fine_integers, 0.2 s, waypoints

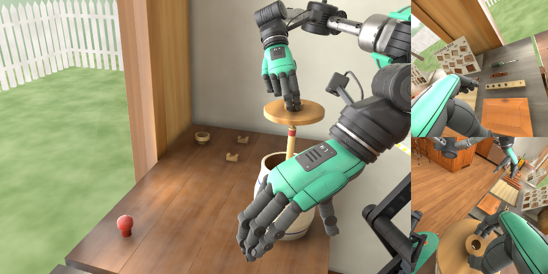R 361 -144 360, -25 9 -96, 35 94 0, 36, tips 15 20 124, 23 71 125, 6 69 126, -10 43 56, -22 42 51. L 539 279 340, 0 0 -100, -100 0 0, 96, tips 15 12 123, 21 -106 124, 4 -106 125, -12 -107 122, -28 -104 102. Base. Camera 710 626 652, -16 -89 -42, -98 18 -1
36066,-14355,35955,-5063,-28285,-642,3568,1497,1965,12427,2331,7116,12548,605,6950,12578,-972,4289,5586,-2191,4187,5099,53884,27938,33978,22219,-22199,-7,9600,1514,1202,12308,2108,-10567,12423,401,-10620,12530,-1250,-10690,12154,-2809,-10441,10219,0,0,0

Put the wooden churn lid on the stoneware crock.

35985,-14178,35112,-5186,-28272,-672,2027,1696,4298,11841,2236,5987,12265,580,5764,12166,-982,4312,5574,-2125,4102,5165,53893,27974,33943,22217,-22198,-2,9600,1514,1202,12308,2108,-10567,12423,401,-10619,12530,-1250,-10691,12154,-2809,-10441,10220,-6,40,12
